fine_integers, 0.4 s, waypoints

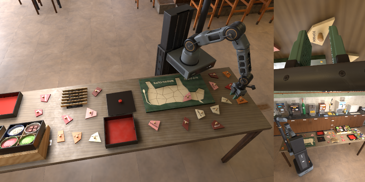R 483 106 64, 0 -1 -100, 95 -32 0, 32. Base. Camera 843 -962 1148, -55 32 -77, 51 86 0
48272,10608,6360,25510,18249,-145,3153,0,0,0

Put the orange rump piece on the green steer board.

51511,15362,4397,25430,18467,-104,3153,0,0,-1
